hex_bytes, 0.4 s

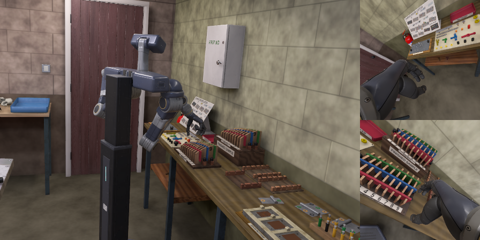R 125 502 1922, 0 100 0, 95 0 32, 66, tips 15 6 125, 24 87 125, 6 87 125, -10 40 66, -21 39 59. L -419 421 2422, 0 100 0, -60 0 -80, 17, tips 15 -31 124, 24 -63 126, 6 -63 125, -10 -40 66, -21 -39 60. Base. Camera 710, 2 22 98, 100 -7 0

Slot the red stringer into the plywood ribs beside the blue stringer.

7EA7F97F97FB80E7FB518800800800800800800800800800800800800800800800800800800800800800D29800800800800800800800800800800800800800800800800800800
